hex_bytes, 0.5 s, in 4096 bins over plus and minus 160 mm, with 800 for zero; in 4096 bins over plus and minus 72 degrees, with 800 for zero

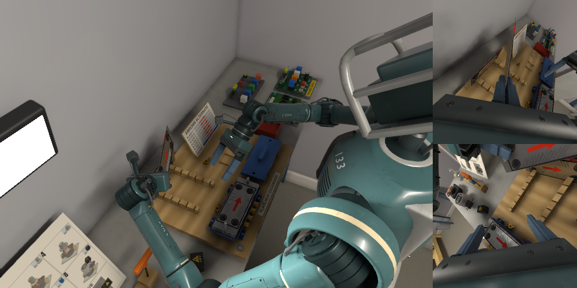R 27 769 657, -50 72 -48, -38 32 87, 91. L -150 764 627, 18 58 79, 97 -23 -6, 3. Base. Camera 946, 2 71 71, 100 -2 0

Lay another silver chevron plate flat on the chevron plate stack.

9AD9117387908DDA302BD7919977718B88AD5E5FFC800800800
